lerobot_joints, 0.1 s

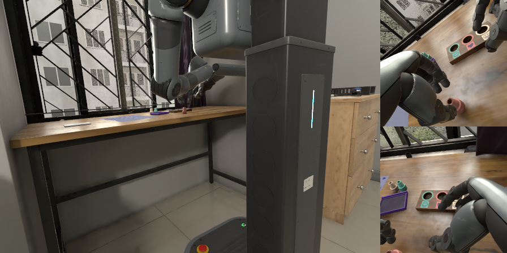R joints 18 51 -23 107 68 -53 50, 592 -169 854, -12 70 -70, 98 -2 -18, 28, tips 17 16 124, 26 77 125, 6 44 75, -13 40 66. L joints 30 0 -53 93 -16 -99 73, 527 -66 830, 5 3 -100, -96 -28 -6, 32, tips 17 -23 123, 26 -71 124, 6 -71 125, -13 -40 66. Torso joints 603. Base. Camera -379 471 854, 84 -52 -16, -53 -84 -5
{"right_j1.pos": 18.2, "right_j2.pos": 51.0, "right_j3.pos": -23.1, "right_j4.pos": 107.4, "right_j5.pos": 68.0, "right_j6.pos": -53.0, "right_j7.pos": 50.2, "right_grip.pos": 30, "right_thumb_x.pos": 16.5, "right_thumb_y.pos": 15.5, "right_thumb_z.pos": 123.5, "right_index_x.pos": 26.3, "right_index_y.pos": 77.1, "right_index_z.pos": 124.6, "right_middle_x.pos": 5.6, "right_middle_y.pos": 43.6, "right_middle_z.pos": 74.8, "right_ring_x.pos": -13.1, "right_ring_y.pos": 40.2, "right_ring_z.pos": 66.4, "left_j1.pos": 29.8, "left_j2.pos": 0.2, "left_j3.pos": -53.0, "left_j4.pos": 93.2, "left_j5.pos": -15.6, "left_j6.pos": -99.4, "left_j7.pos": 72.5, "left_grip.pos": 33, "left_thumb_x.pos": 16.5, "left_thumb_y.pos": -22.7, "left_thumb_z.pos": 123.5, "left_index_x.pos": 25.7, "left_index_y.pos": -70.7, "left_index_z.pos": 124.4, "left_middle_x.pos": 5.6, "left_middle_y.pos": -71.0, "left_middle_z.pos": 124.7, "left_ring_x.pos": -13.1, "left_ring_y.pos": -40.3, "left_ring_z.pos": 66.3, "t1.pos": 603.0, "forward.pos": 0.0, "left.pos": 0.0, "turn_left.pos": 0.0}

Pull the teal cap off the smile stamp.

{"right_j1.pos": 18.2, "right_j2.pos": 50.9, "right_j3.pos": -23.2, "right_j4.pos": 107.3, "right_j5.pos": 67.9, "right_j6.pos": -52.9, "right_j7.pos": 50.2, "right_grip.pos": 30, "right_thumb_x.pos": 16.6, "right_thumb_y.pos": 15.6, "right_thumb_z.pos": 123.5, "right_index_x.pos": 25.6, "right_index_y.pos": 77.2, "right_index_z.pos": 124.6, "right_middle_x.pos": 5.6, "right_middle_y.pos": 43.4, "right_middle_z.pos": 74.7, "right_ring_x.pos": -13.3, "right_ring_y.pos": 40.0, "right_ring_z.pos": 66.2, "left_j1.pos": 31.9, "left_j2.pos": 2.3, "left_j3.pos": -52.2, "left_j4.pos": 95.2, "left_j5.pos": -13.8, "left_j6.pos": -99.2, "left_j7.pos": 70.8, "left_grip.pos": 33, "left_thumb_x.pos": 16.5, "left_thumb_y.pos": -22.7, "left_thumb_z.pos": 123.5, "left_index_x.pos": 25.5, "left_index_y.pos": -70.1, "left_index_z.pos": 124.3, "left_middle_x.pos": 5.6, "left_middle_y.pos": -71.8, "left_middle_z.pos": 124.8, "left_ring_x.pos": -13.2, "left_ring_y.pos": -40.3, "left_ring_z.pos": 66.4, "t1.pos": 603.9, "forward.pos": 0.1, "left.pos": 0.0, "turn_left.pos": 0.0}
